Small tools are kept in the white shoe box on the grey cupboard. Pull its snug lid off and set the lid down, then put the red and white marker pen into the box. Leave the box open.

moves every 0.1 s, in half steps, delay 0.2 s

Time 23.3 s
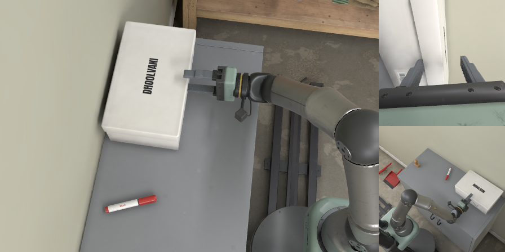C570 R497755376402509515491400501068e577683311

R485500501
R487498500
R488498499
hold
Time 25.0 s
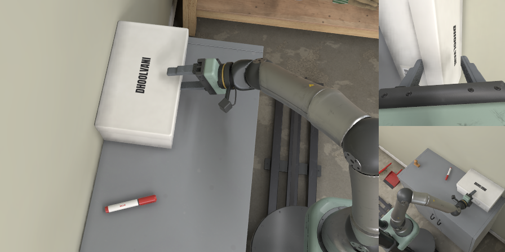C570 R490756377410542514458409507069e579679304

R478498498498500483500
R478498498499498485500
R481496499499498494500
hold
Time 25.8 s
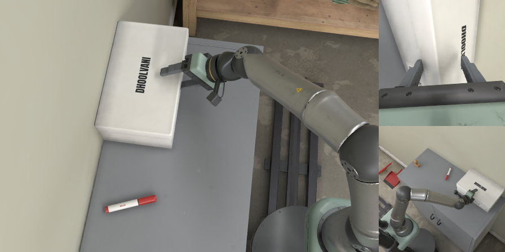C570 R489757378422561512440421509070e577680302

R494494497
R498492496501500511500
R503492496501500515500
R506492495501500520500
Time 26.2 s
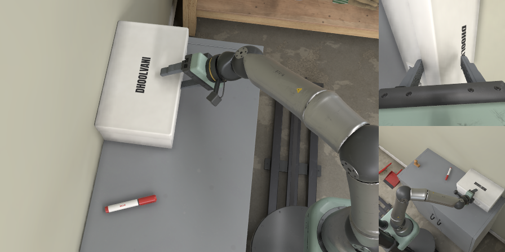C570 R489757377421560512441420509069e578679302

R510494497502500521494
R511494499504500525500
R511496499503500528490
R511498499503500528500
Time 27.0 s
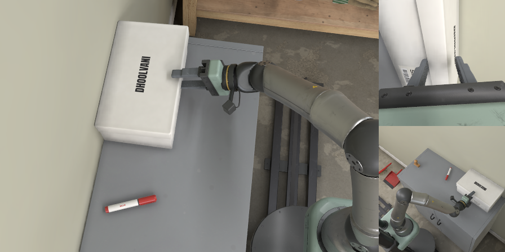C570 R493754376405529515471404505050e579680306

hold
hold
R500500500500500500494
hold
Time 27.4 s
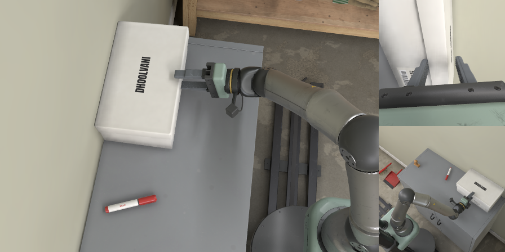C570 R493755376404522515478403504050e578681307

hold
R500498500
hold
hold
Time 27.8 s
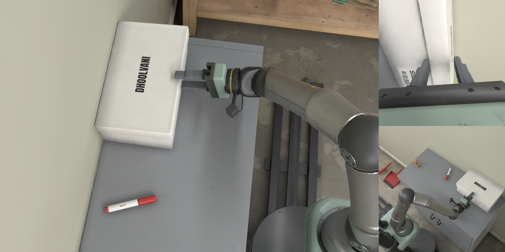C570 R493755376404522515478403503044e579681307

hold
R500500500499500498500
R500500500499500498460
R500500500499500498460
R500498500500500500460
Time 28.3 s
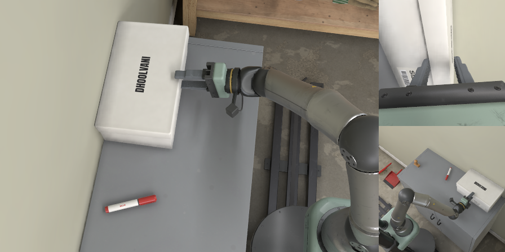C570 R493755376404523515477403504040e579680307

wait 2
R500492500502500504500
R500484500502500508500
R503464501503500514500
R504450500503500519500
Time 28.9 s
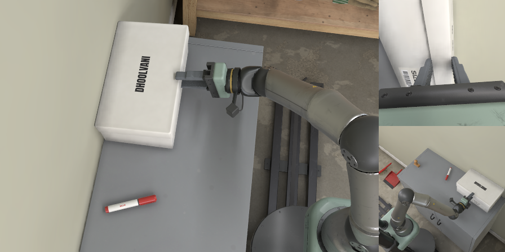C570 R493755376404524515477403504035e579680307

R502456499501500515500
R502466499501500511500
R502478499502500508500
hold
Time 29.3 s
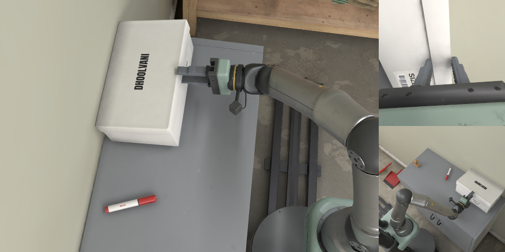C570 R494746376402515515485401502025e582679305

hold
hold
hold
R500500500
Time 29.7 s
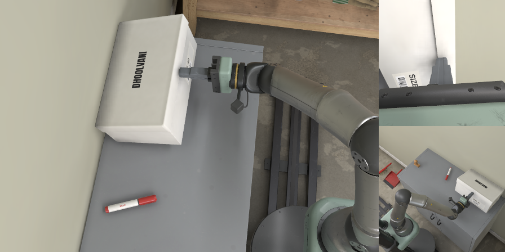C570 R494744376402513515487401502000e583679305

hold
hold
hold
R502504499
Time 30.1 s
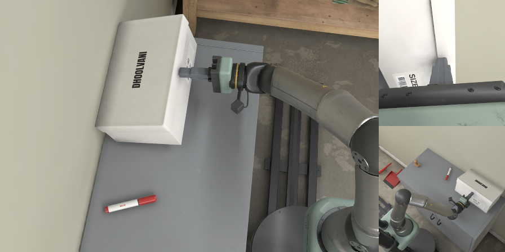C570 R495744376402513515487401502000e583678305

R504506500
R509510500
R512514498
R517520498
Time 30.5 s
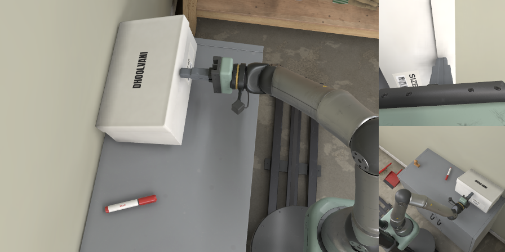C570 R495745376402513515487401502000e583679305

R517522498
R515522499
R515520499
R512520498
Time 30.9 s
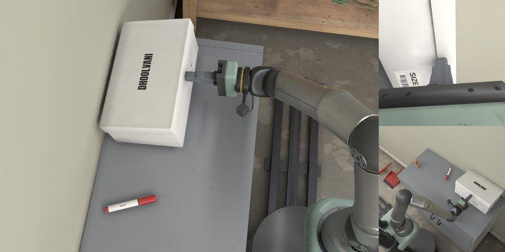C570 R499749375402513515487401502000e582679307

R511520499
R509518500
R506512499
R504508500
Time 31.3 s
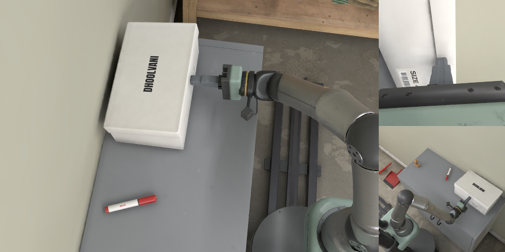C570 R502754375402513515487401502000e581680309

R503508501
R502506499
R500504500
hold
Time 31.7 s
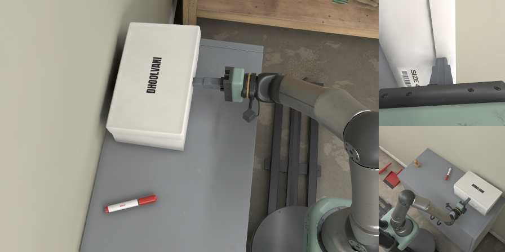C570 R503756375402513515487401502000e581680309

hold
R505492497499498494540
R508486498497498486540
R502488499498500483540
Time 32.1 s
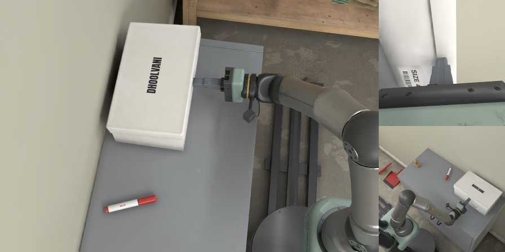C570 R503756375402513515487401502000e582680309

R489496501500500487519
R486500503500500491500
R489502501
R494500501499500498500
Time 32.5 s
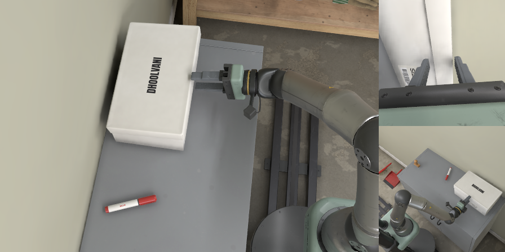C570 R503754375404524514476403503046e584678305

hold
hold
R500500500500500500460
R500500500500500500460
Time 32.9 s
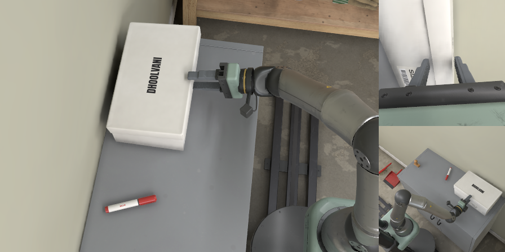C570 R502754375404525514475403504046e584678305

R500500500500500500464
hold
hold
R500506500500500504500
R502510499502500508500
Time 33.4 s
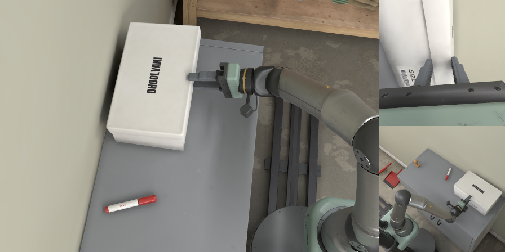C570 R502754375404525514475403504035e584678305

R502512499500500509500
R502508499500500509500
R502506499503500510500
R501500502502500508500
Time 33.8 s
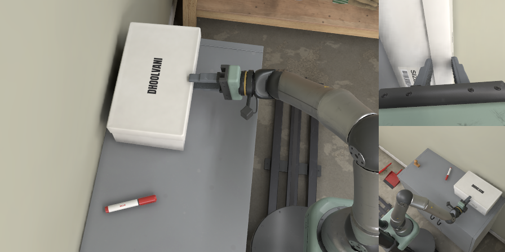C570 R502756375403520514480402503035e582680308

R501490502501500506500
R500486500501500506500
R502490499500500504500
hold
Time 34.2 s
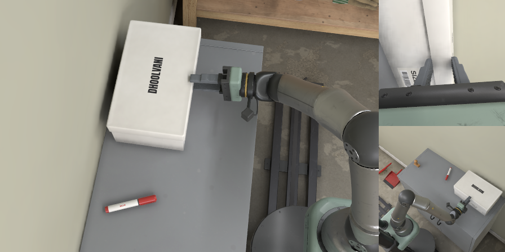C570 R502755375402514514486401502035e581680309

R500498500
hold
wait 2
R500488500
R500472500
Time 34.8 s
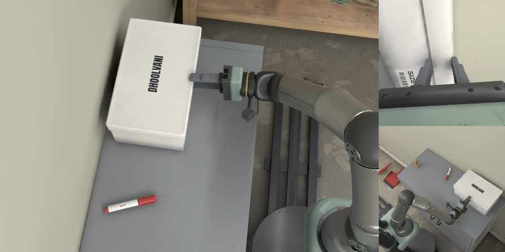C570 R502754375402513514487401502035e581680309

R506452499
R520444499
R551460498
R582486498
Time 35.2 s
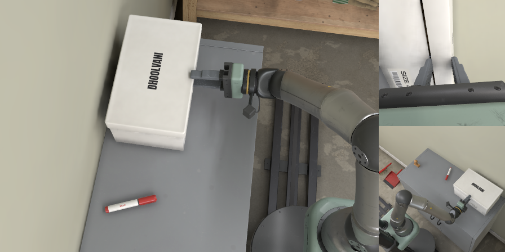C570 R503747375402513514487401502035e587677304

R596498497
R597500496
R597500496
R597500496
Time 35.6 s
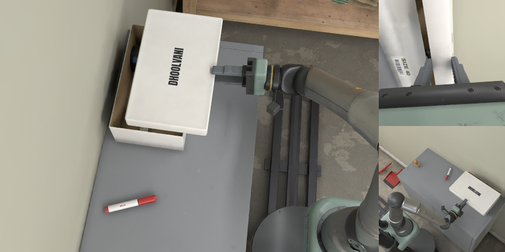C570 R521743374402513515487401502035e596674300

R597500496
R596504497
R584518497
R569538498
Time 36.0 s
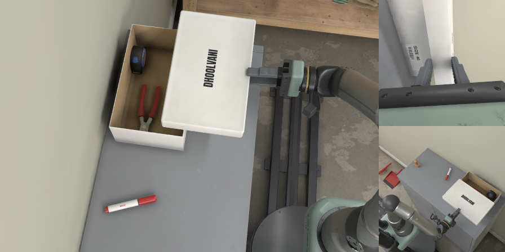C570 R542743372402513515487401502035e602673298

R538562500
R512580501
R498588501
R500588500
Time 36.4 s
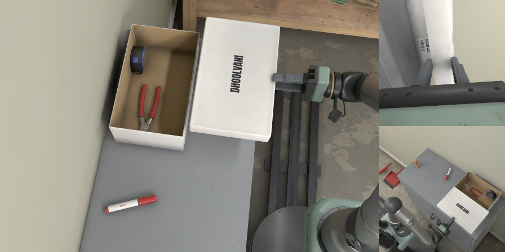C570 R555753372402513514487401502035e598677310

R500580500
R500572500
R500556500e470538554
R501540502
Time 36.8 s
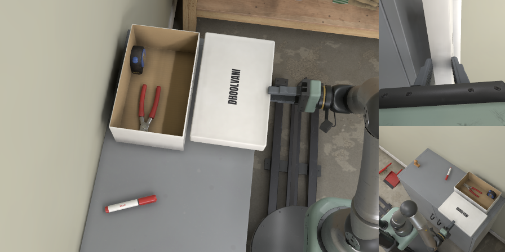C570 R554772372402513514487401502035e590686327

R500524500
R500514500500500500512
R500508500
hold
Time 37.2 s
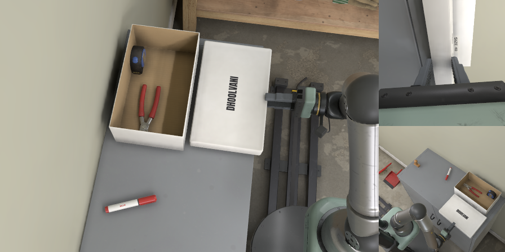C570 R554780372402513514487401502035e587691333

hold
hold
hold
R514498497
R527492495
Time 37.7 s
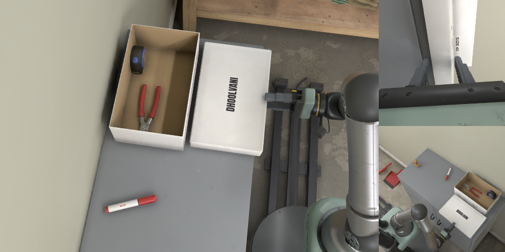C570 R554780372402513514487401502047e587691334

R529466494
R516436492
R489418492504500500500
R456414498510498502500
